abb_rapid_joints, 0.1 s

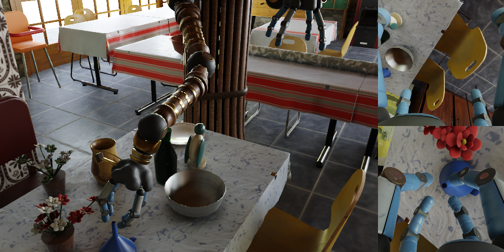R joints -5 62 70 47 109 57 30, 893 -600 147, 22 -45 -87, -38 78 -50, 46, tips 0 -33 179, 33 0 179, 0 33 179, -33 0 179. L joints 43 97 -70 121 -72 99 -156, 534 100 547, -2 -9 -100, -53 84 -6, 195, tips 0 110 179, 110 0 179, 0 -110 179, -110 0 179. Torso joints 420. Camera 1661 -555 816, -87 20 -45, 22 98 0
T_ROB_R: MoveAbsJ [-4.9,61.9,69.6,47.0,109.4,57.5,30.2], vmax, fine, tool0;
T_ROB_R: g_MoveTo 45.9;
T_ROB_R: Set_thumb [0.0,-32.6,178.8];
T_ROB_R: Set_index [32.8,0.0,178.5];
T_ROB_R: Set_middle [0.0,32.9,178.5];
T_ROB_R: Set_ring [-32.9,0.0,178.5];
T_ROB_L: MoveAbsJ [42.6,96.6,-69.7,120.7,-71.8,99.0,-156.4], vmax, fine, tool0;
T_ROB_L: g_MoveTo 195.4;
T_ROB_L: Set_thumb [0.0,109.8,178.8];
T_ROB_L: Set_index [109.8,0.0,178.8];
T_ROB_L: Set_middle [0.0,-109.8,178.8];
T_ROB_L: Set_ring [-109.8,0.0,178.8];
Set_torso [419.7];

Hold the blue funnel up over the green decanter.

T_ROB_R: MoveAbsJ [-3.5,61.5,69.3,44.4,108.9,56.1,31.8], vmax, fine, tool0;
T_ROB_R: g_MoveTo 38.3;
T_ROB_R: Set_thumb [0.0,-27.6,178.8];
T_ROB_R: Set_index [28.8,0.0,178.5];
T_ROB_R: Set_middle [0.0,28.9,178.5];
T_ROB_R: Set_ring [-28.9,0.0,178.5];
